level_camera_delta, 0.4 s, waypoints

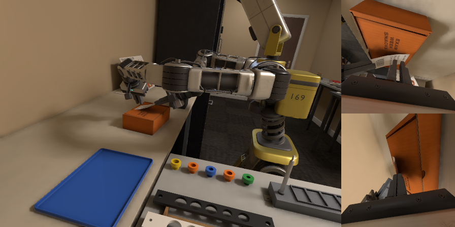R -38 295 940, -82 50 27, 47 87 -16, 0. L -125 290 921, 18 82 55, -95 0 31, 9. Base. Camera 1277, 3 34 94, 100 -9 0

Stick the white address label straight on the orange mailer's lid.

R505526499500500500499 L510529539500500500501 B500500500
